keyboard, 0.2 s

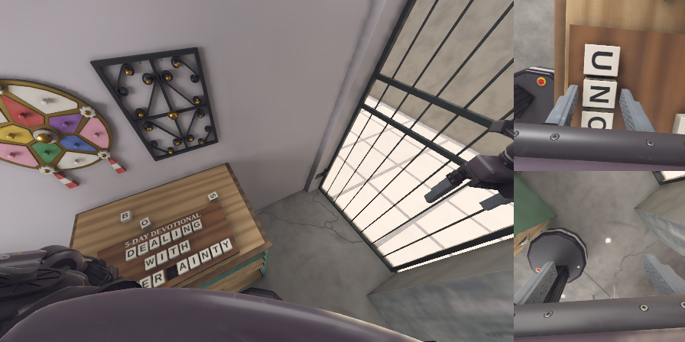R 467 345 202, 0 100 0, 99 0 -16, 110. L -440 672 45, -18 98 -9, -44 0 90, 52. Base. Camera 725, 0 76 65, 100 0 0

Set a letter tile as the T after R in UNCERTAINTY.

L> r2
